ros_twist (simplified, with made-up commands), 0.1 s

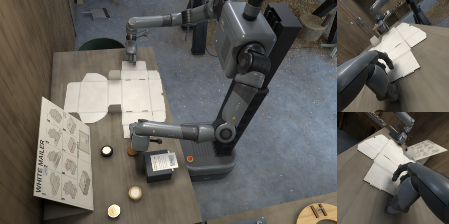R 534 -307 5, 3 20 -98, 12 97 21, 24, tips 17 18 107, 26 74 109, 6 44 75, -13 41 67. L 531 237 4, 2 -20 -98, -12 97 -20, 24, tips 17 -18 107, 26 -74 109, 6 -44 75, -13 -40 66. Base. Camera 580 927 1105, -16 -59 -79, -99 13 10

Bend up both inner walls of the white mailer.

right_twist: {linear: {x: -0.001, y: 0.047, z: 0.001}, angular: {x: 0.00, y: 0.00, z: 0.00}}
right_gripper: {position: 0.025}
right_thumb: {thumb_x: 0.000, thumb_y: 0.000, thumb_z: 0.000}
right_index: {index_x: 0.000, index_y: 0.000, index_z: 0.000}
right_middle: {middle_x: 0.000, middle_y: 0.000, middle_z: 0.000}
right_ring: {ring_x: 0.000, ring_y: 0.000, ring_z: 0.000}
left_twist: {linear: {x: 0.001, y: -0.050, z: -0.001}, angular: {x: 0.00, y: 0.00, z: 0.00}}
left_gripper: {position: 0.025}
left_thumb: {thumb_x: 0.000, thumb_y: 0.000, thumb_z: 0.000}
left_index: {index_x: 0.000, index_y: 0.000, index_z: 0.000}
left_middle: {middle_x: 0.000, middle_y: 0.000, middle_z: 0.000}
left_ring: {ring_x: 0.000, ring_y: 0.000, ring_z: 0.000}
cmd_vel: {linear: {x: 0.000, y: 0.000}, angular: {z: 0.00}}
